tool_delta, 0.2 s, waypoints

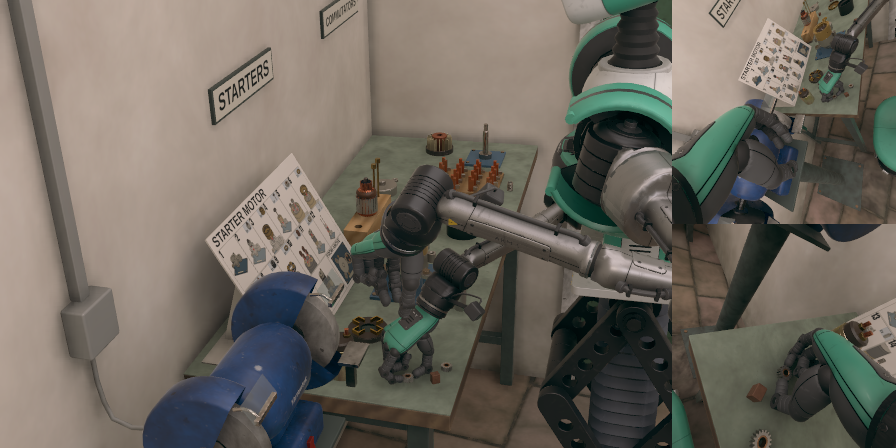R 80 960 1324, 0 100 0, -93 0 -37, 8, tips 17 31 106, 18 64 107, 6 44 74, -10 40 66, -21 39 59. L 50 613 1021, 0 100 1, 37 1 -93, 24, tips 15 -27 124, 23 -67 125, 6 -66 125, -10 -41 66, -21 -39 60. Base. Camera 956, -2 44 90, 100 5 0

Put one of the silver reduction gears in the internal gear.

R500500500500500500492t501503498i501494499m500500497r500500497l501500497 L500500500500500500501t500500500i500500500m500500500l500500500 B500500500
